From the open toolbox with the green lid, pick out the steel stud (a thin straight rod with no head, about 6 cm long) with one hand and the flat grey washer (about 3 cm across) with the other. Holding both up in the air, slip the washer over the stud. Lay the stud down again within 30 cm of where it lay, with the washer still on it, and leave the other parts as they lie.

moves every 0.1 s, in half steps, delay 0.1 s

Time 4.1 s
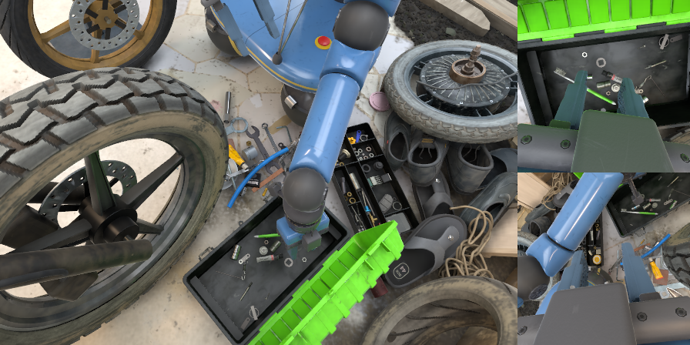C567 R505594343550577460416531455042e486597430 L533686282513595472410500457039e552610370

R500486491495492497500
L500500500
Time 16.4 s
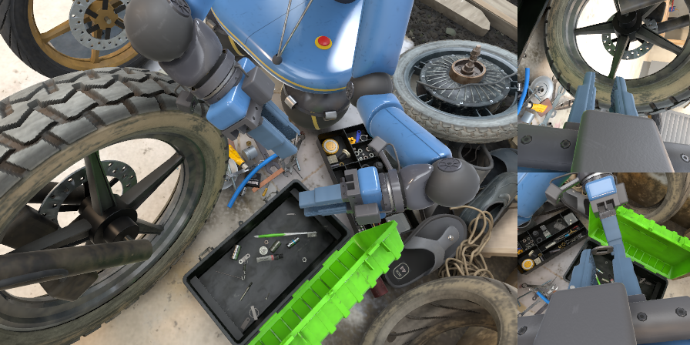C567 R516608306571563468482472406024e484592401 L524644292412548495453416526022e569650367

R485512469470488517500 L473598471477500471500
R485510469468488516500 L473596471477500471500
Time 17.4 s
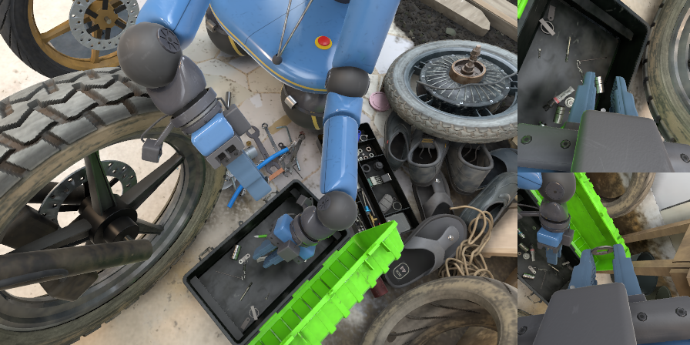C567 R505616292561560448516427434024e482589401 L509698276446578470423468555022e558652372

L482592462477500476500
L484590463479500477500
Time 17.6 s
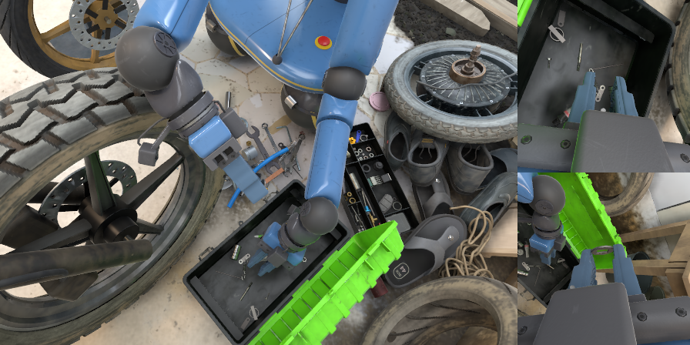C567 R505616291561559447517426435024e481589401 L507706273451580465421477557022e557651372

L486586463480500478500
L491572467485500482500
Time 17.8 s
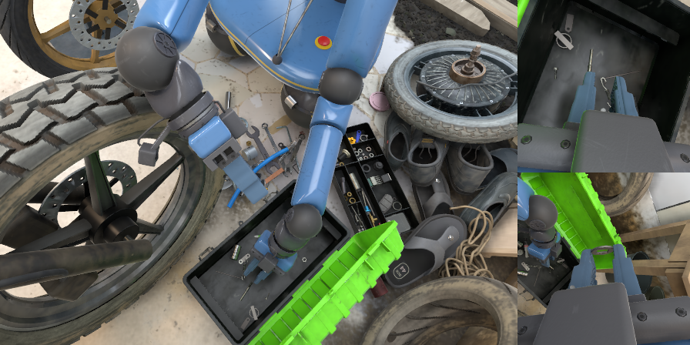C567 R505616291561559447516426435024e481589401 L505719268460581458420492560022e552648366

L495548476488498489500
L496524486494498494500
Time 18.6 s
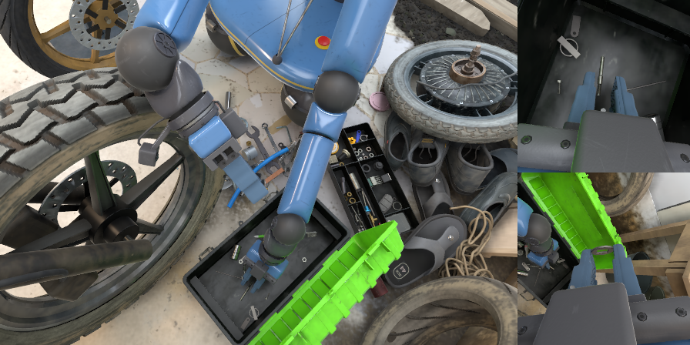C567 R505616291561559447516426435024e481589401 L505726265465581453420500560022e549645361

L499522493498494499500
L498530495500494500500
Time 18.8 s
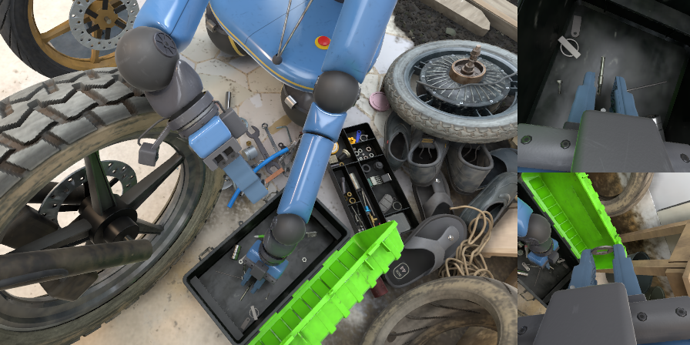C567 R505616291561559447516426435024e481589401 L505728264466581452419500558022e548643359

L499534497
L500526500500498500500
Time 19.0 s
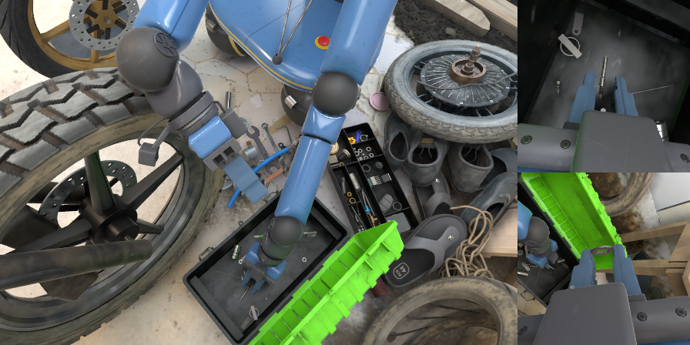C567 R505616291561559447516426435024e481589401 L504732264467581451417500556016e546640354

L500514500
L500506500
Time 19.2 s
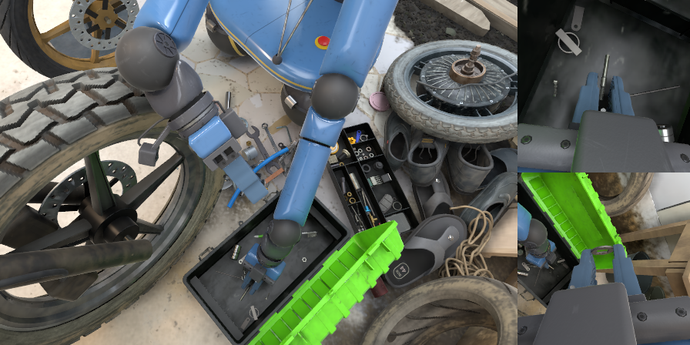C567 R505616291561559447516426435024e481589401 L504734264467581451417500556016e545637352

hold
hold
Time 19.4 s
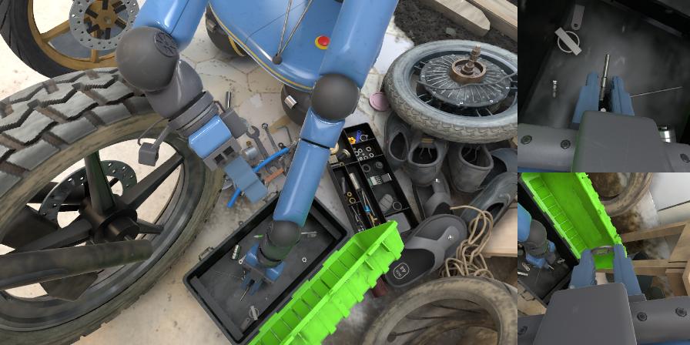C567 R505616291561559447516426435024e481589401 L504734264467581451417500556016e545637351

hold
L499500502500500500484
hold
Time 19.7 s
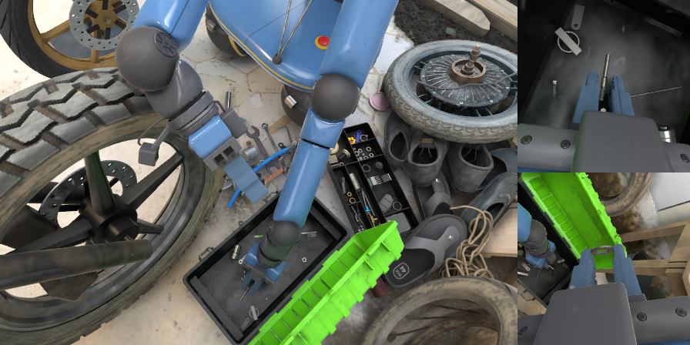C567 R505616291561559447516426435024e481589401 L504734264467581451417500556016e545637351

hold
hold
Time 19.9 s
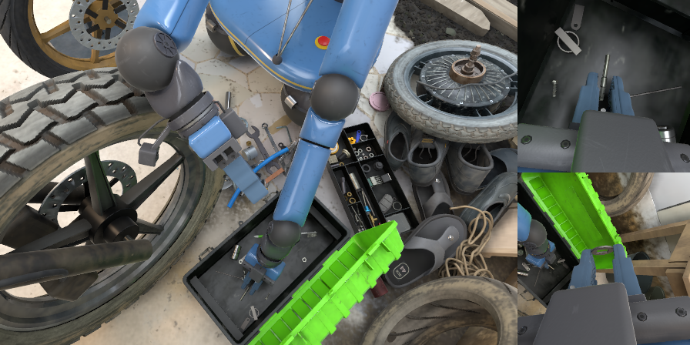C567 R505616291561559447516426435024e481589401 L504734264467581451417500556016e545637351

hold
L503500499
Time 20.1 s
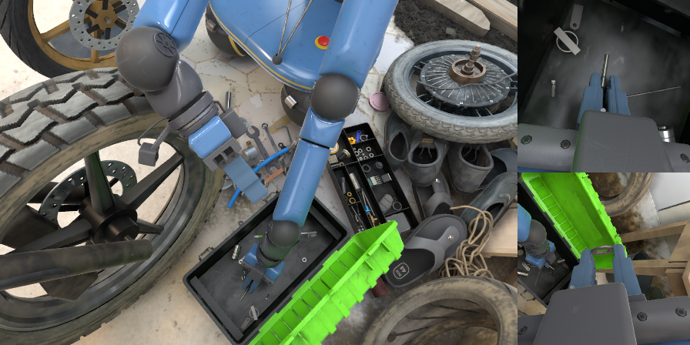C567 R505616291561559447516426435024e481589401 L504734264467581451417500556005e545637351

hold
L500490500
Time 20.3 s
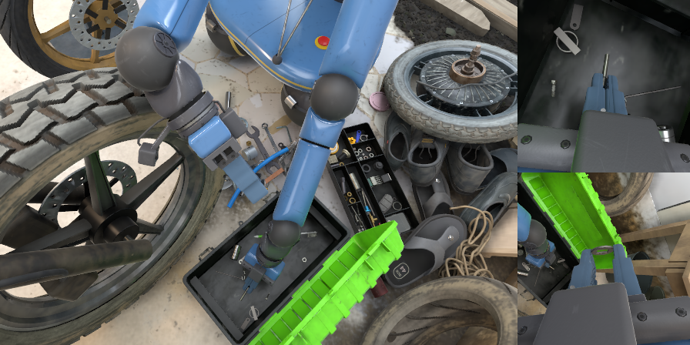C567 R505616291561559447516426435024e481589401 L504734264467581451417500556004e545637351

L500476500
L504454500497504501500
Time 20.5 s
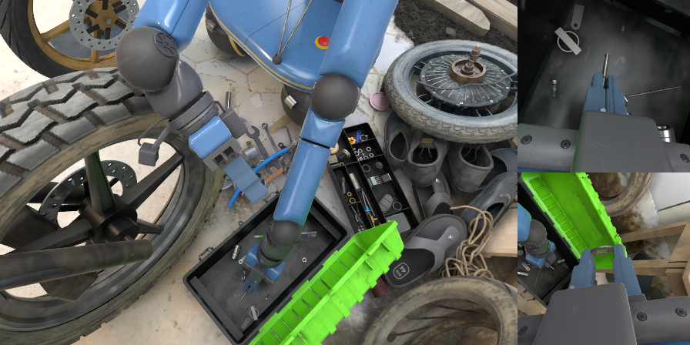C567 R505616291561559447516426435024e481589401 L504734264467581451417500556004e546638353

L511436501494508499500
L517420503491514500500
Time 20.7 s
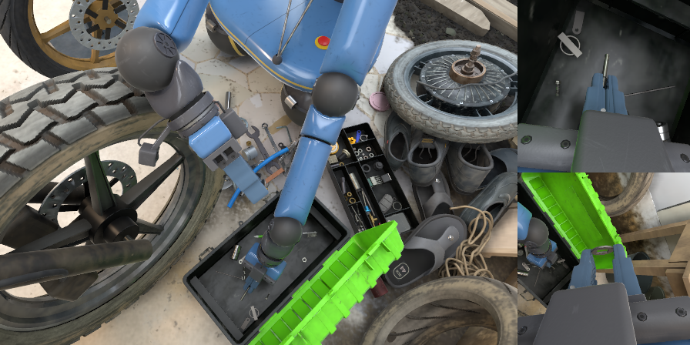C567 R505616291561559447516426435024e481589401 L505727264466580451418501558004e550645362

L523404504488518500500
L527398508487522499500
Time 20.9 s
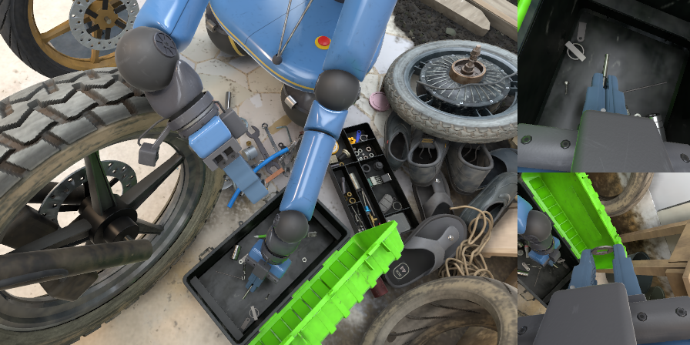C567 R505616291561559447516426435024e481589401 L507718264464579450422503562004e553649368

L527396513485524498500
L530396517485524498500
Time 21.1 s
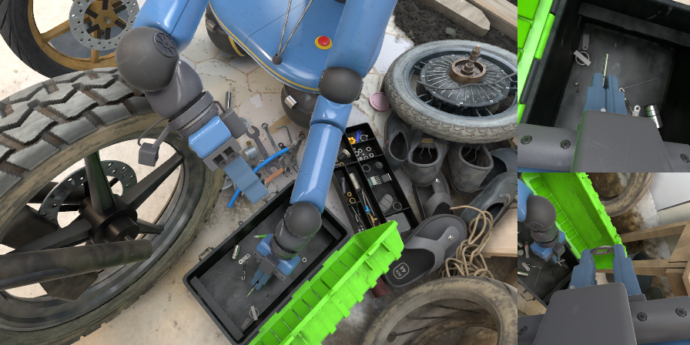C567 R505616291561559447516426435024e481589401 L510707266460576449427507568004e556652373

L530398519485524498500
L529398523484526500500
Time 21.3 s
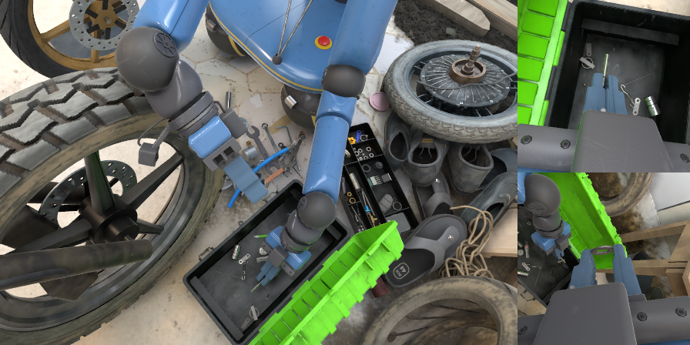C567 R505616291561559447516426435024e481589401 L514695268456574449434512574004e559653377

L528398525484526500500
L528398527482524499500
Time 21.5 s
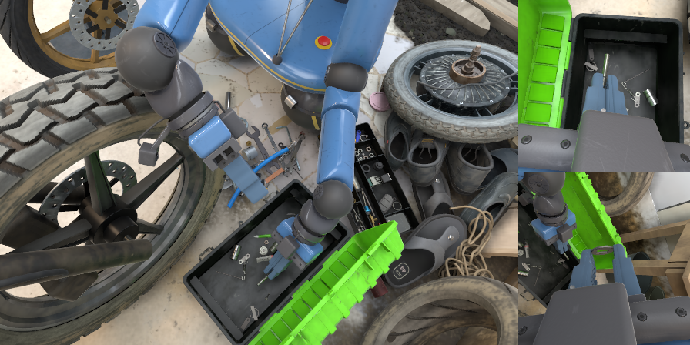C567 R505616291561559447516426435024e481589401 L517684271451571449441517579004e561654379

L529400530482524499500
L528400532482526499500
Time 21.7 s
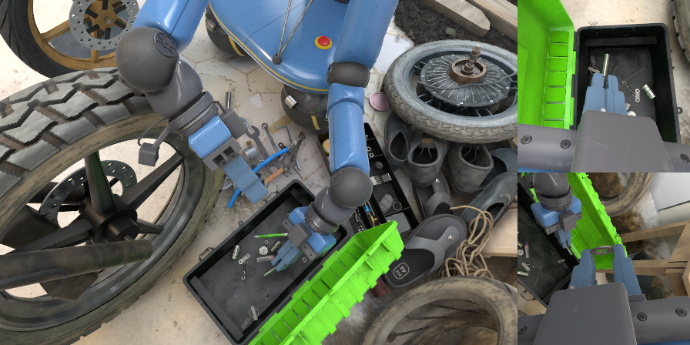C567 R505616291561559447516426435024e481589401 L520673274447568449448522583004e562655381

L529400534482526499500
L529402534482526499500
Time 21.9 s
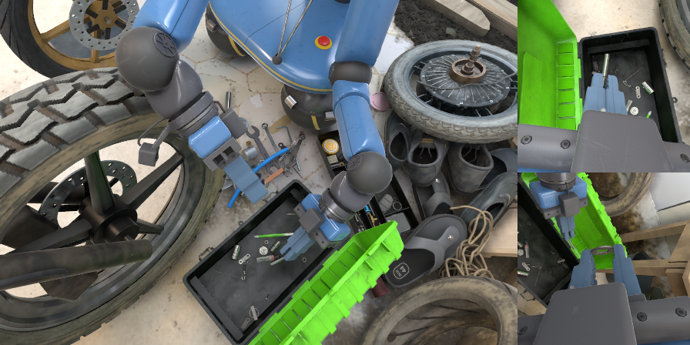C567 R505616291561559447516426435024e481589401 L523662278443564449457528585004e564655381

L528400536482526499500
R504500500 L528400536480526498500
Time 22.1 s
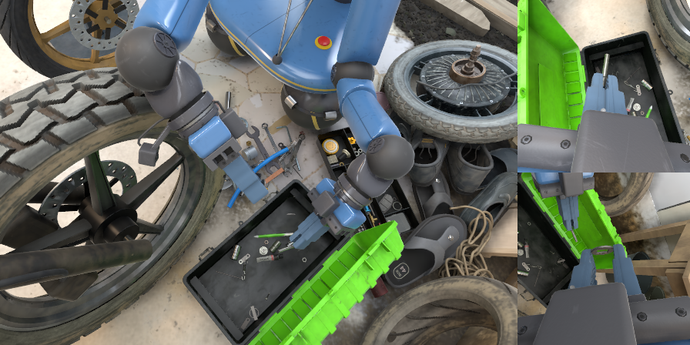C567 R505616291561559447516426435024e481589401 L527652282438561451465535587004e565655380

R513502501499500502500 L528400536479526500500
R530508500 L527402533481526501500
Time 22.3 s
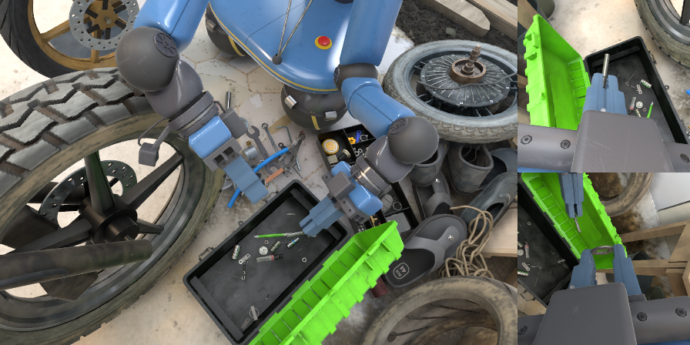C567 R505616291561559447516426435024e482590401 L530641286434558452473541587004e567654378

R546512500 L525406532481524501500
R555512501 L521424528486520501500
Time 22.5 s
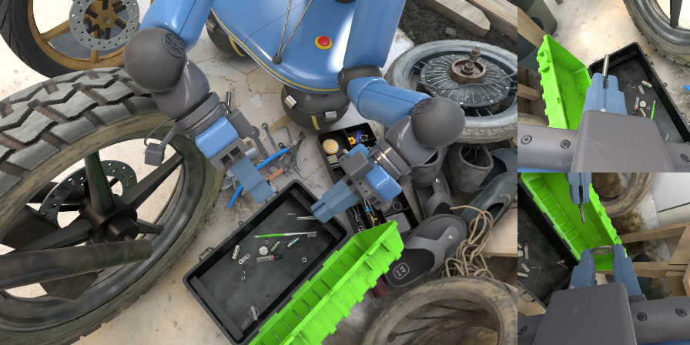C567 R509617291560560447517426435024e485592401 L533630290430555455481547586004e569653374

R554512502 L514450517490514501500
R543512501 L507474508495508502500
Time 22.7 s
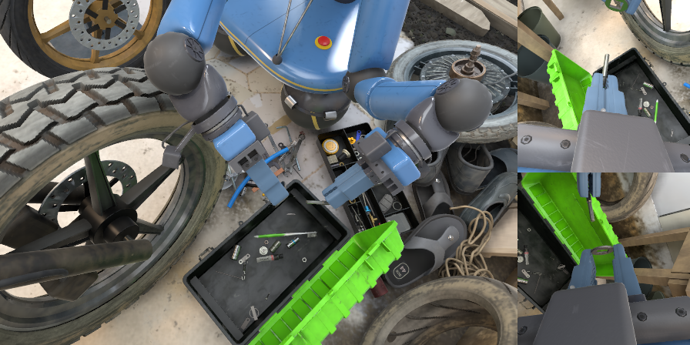C567 R516619291560560447517426435024e488595402 L535623293427553457487552585004e571651371

R528506499 L503488502
R516502500 L500496500
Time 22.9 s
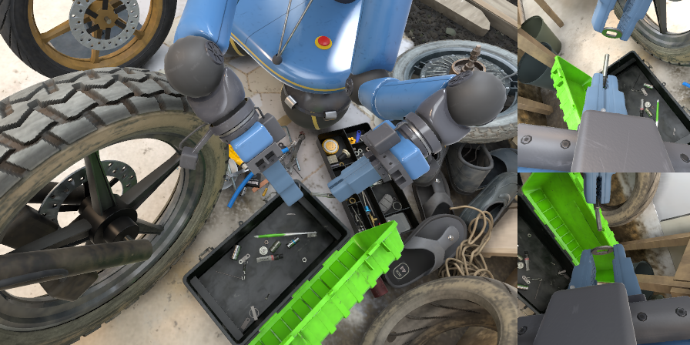C567 R520620291560560447517425435024e490595402 L535621294426552457489553584004e571651370

hold
hold
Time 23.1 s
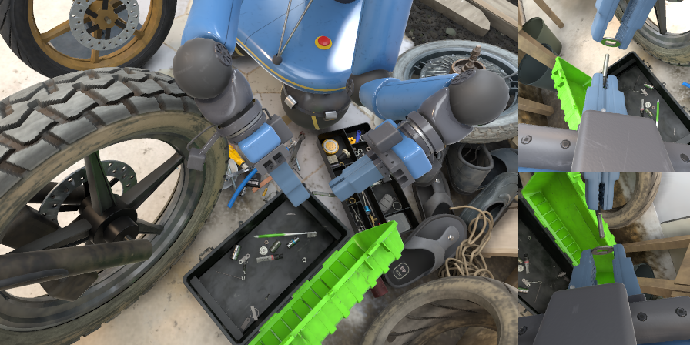C567 R521620291560560447517426435024e490595402 L535621294426552458489553584004e571651370

R504500500
R512502500
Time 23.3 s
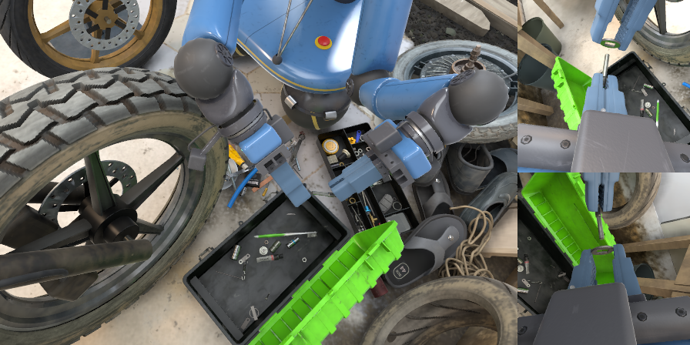C567 R521620291560560447517426435024e490595402 L535621294426552458489553584004e571651370

R520504497
R524506498
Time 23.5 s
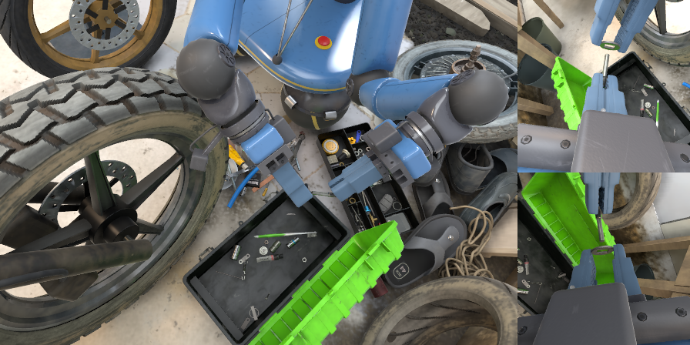C567 R523621291560560447517425435024e491595402 L535621294426552458488553584004e571651370

R526506499
R525506500
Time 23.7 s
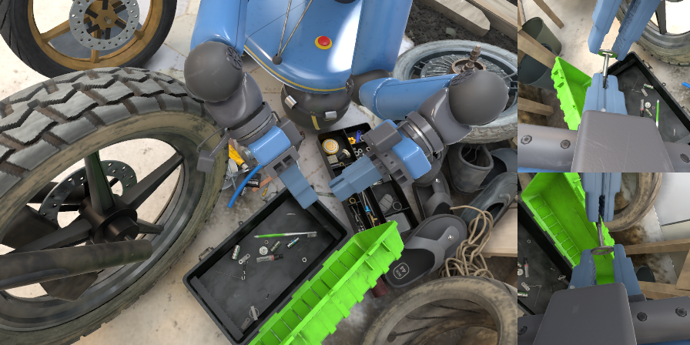C567 R525621291560560447517426435024e492595402 L535621294426552458488553584004e571651370

R521504500
R516502500500500500511
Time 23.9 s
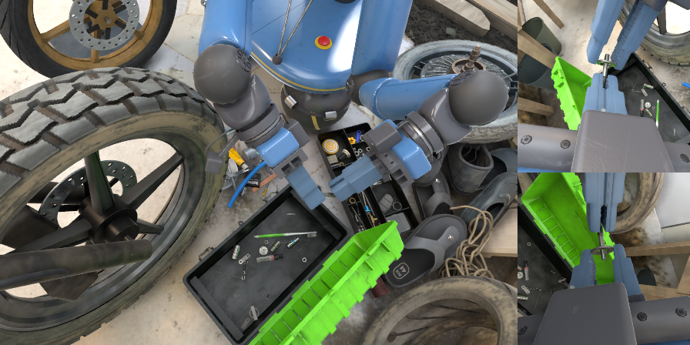C567 R528622291560560447517425435024e493595402 L535621294426552458488553584004e571651370

hold
hold
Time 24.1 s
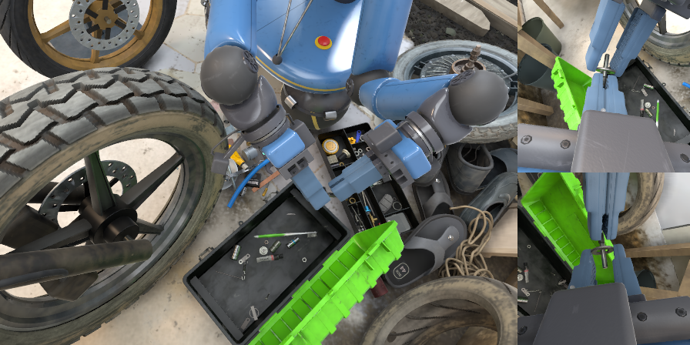C567 R530622291560560447517426435024e494595402 L535621294426552458488553584004e571651370

hold
hold
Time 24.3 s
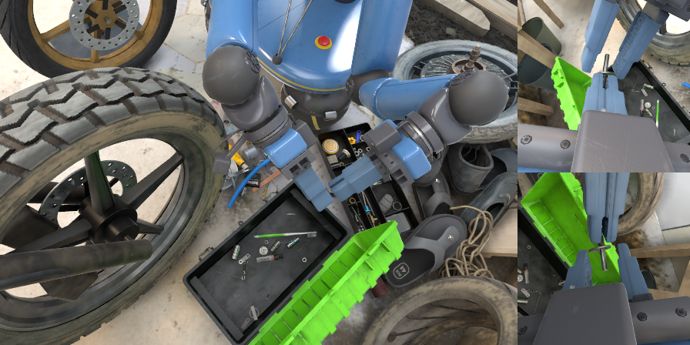C567 R530622291560560447517426435035e495595402 L535621294426552458488553584004e571651370

hold
hold
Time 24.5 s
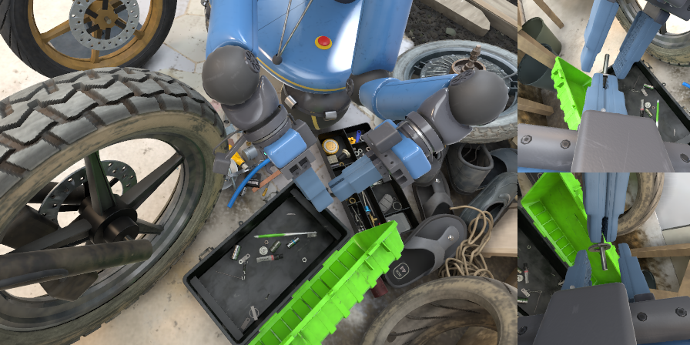C567 R530622291560560447517426435035e495595402 L535621294426552458488553584004e571651370

R493498501
R481496501
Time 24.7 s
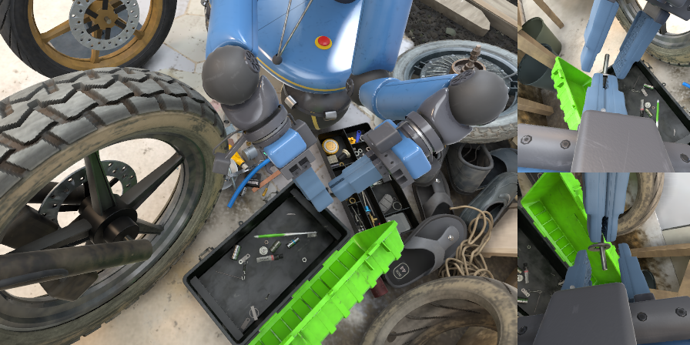C567 R530622291560560447517426435035e494595402 L535621294426552458488553584004e571651370

R467490502
R457482503 L498502499
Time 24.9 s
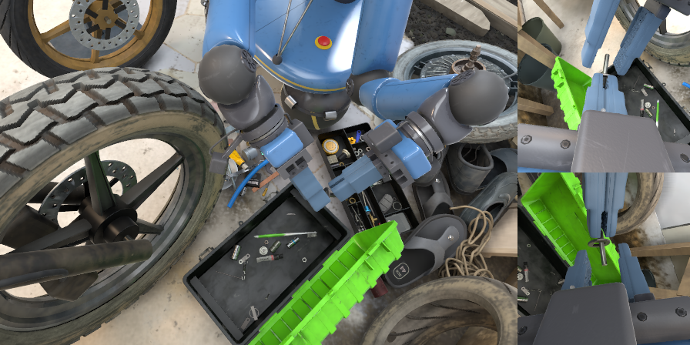C567 R527622291560560447517426435035e492595402 L535621294426552458488553584004e571651370

R455468507 L495512493503498499500
R460454514 L491528488505496498500
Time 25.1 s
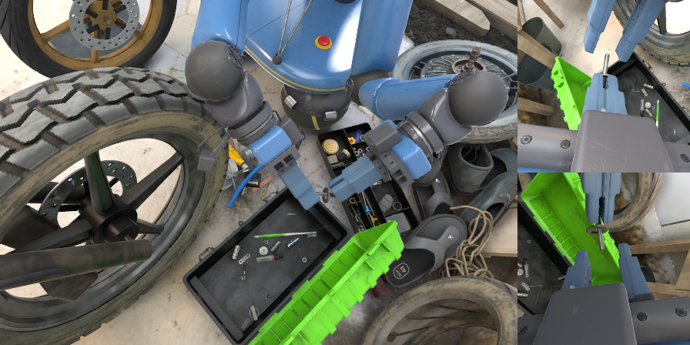C567 R522619291560560447517426435035e490595402 L535621293426552458488553584004e571651370

R468442521 L483554477510492499500
R475438520 L474578469514488499500
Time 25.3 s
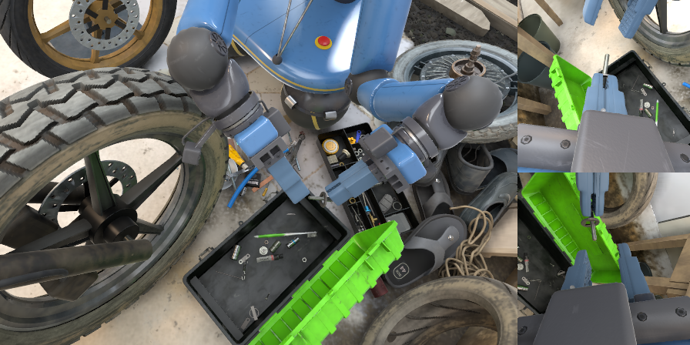C567 R517614293560560447517425436035e488597402 L534626292427553458487550586004e569652372

R482450515 L470590467516486500500
R488468509 L470596467516484500500
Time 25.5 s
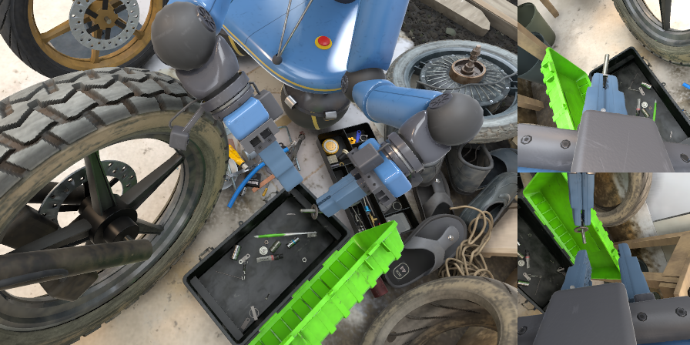C567 R515607295560560447517425436035e487597402 L530635288429556458483545588004e567653375

R494484506 L471598470517484498500
R499494502 L472600473517484498500
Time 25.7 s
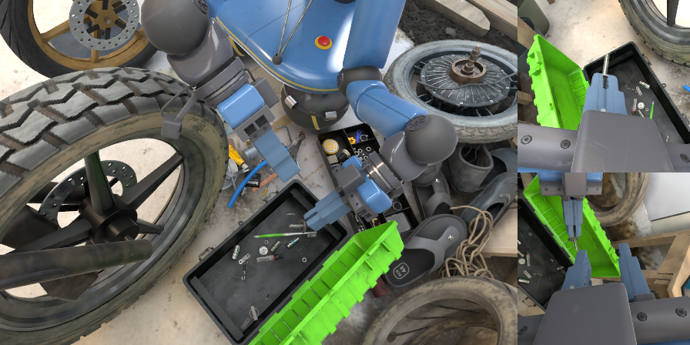C567 R514604296560560447517426435035e486596402 L527646284431559457478539589004e566654377

L472600475518484501500
L472600480517484503500
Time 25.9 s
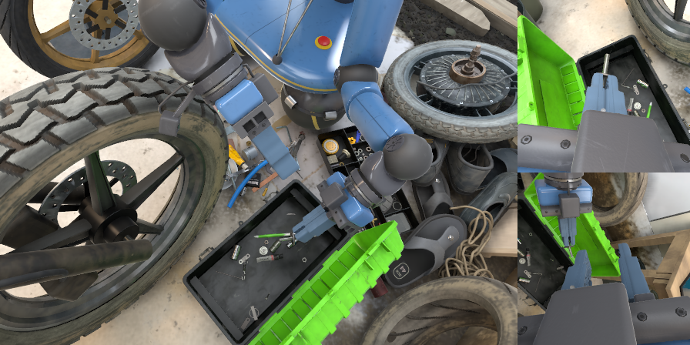C567 R514604296560560447517426435035e486596402 L524657281434562458473533590004e564654379

L474600481517484503500
L476602482517484503500
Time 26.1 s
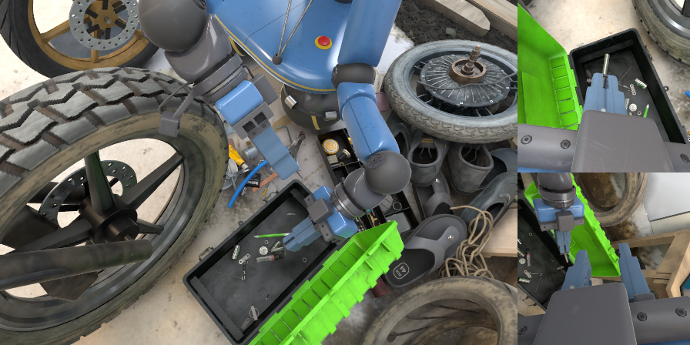C567 R514604296560560447517426435035e486596402 L521668279436564458467527591004e563655380

L477602485515484502500
L479602484515484502500
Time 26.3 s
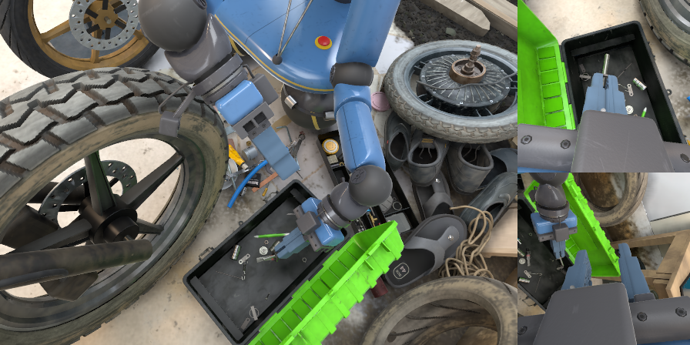C567 R514604296560560447517426435035e486596402 L518680277437566459462520590004e562655380

L481602485514484503500
L483602486513484505500
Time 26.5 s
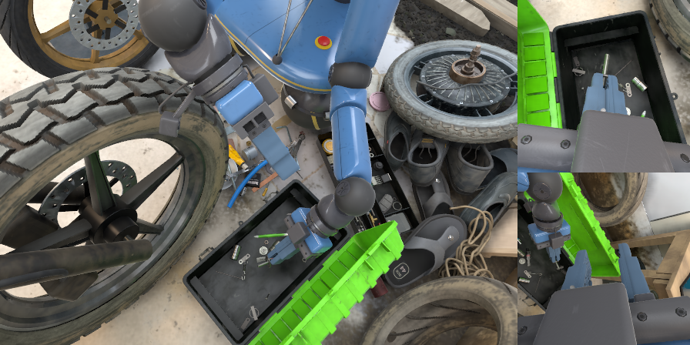C567 R514604296560560447517426435035e486596402 L516688276439568459458516589004e562654379

L485604485513484505500
L488602484513484505500
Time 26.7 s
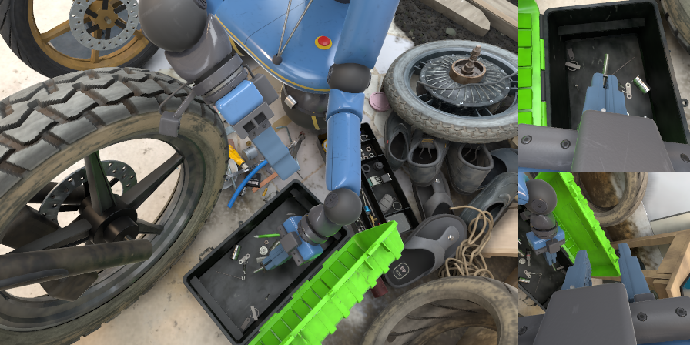C567 R514604296560560447517426435035e486596402 L514703274440569459451509587004e560653376

L490598485511484504500
L493592487508486502500
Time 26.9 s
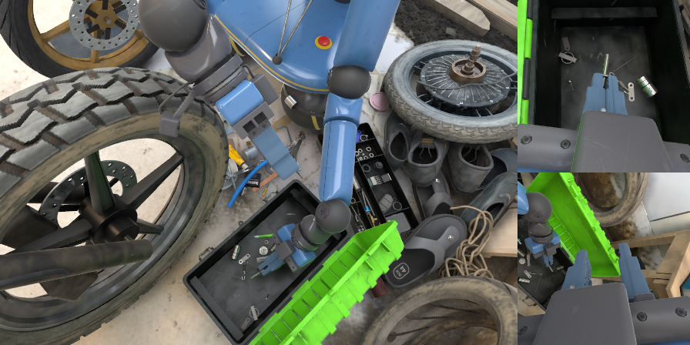C567 R514604296560560447517426435035e486596402 L512714272441570459446504584004e559651371

L497578489505492503500
L498560492503496502500
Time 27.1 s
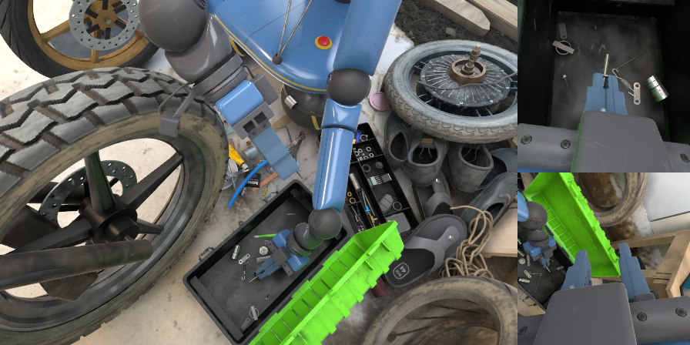C567 R514604296560560447517426435035e486596402 L512724271442570459443501582004e558649366

L497540494
L496526495
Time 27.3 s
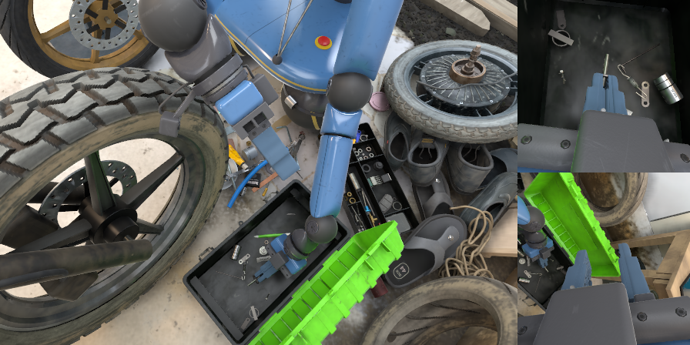C567 R514604296560560447517426435035e486596402 L511730270442570459442500581004e557646360

L497514496
L498508499
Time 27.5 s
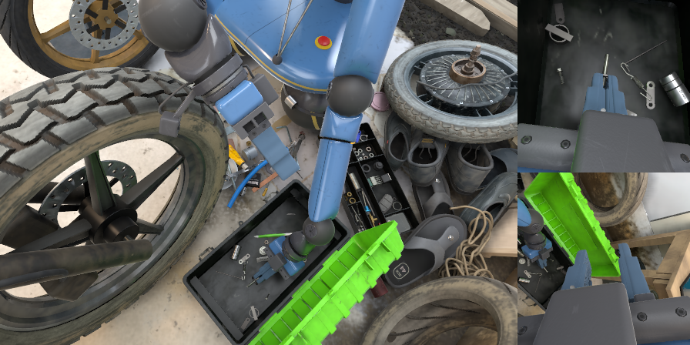C567 R514604296560560447517426435035e486596402 L511733270442570459442500581004e556644357

hold
hold
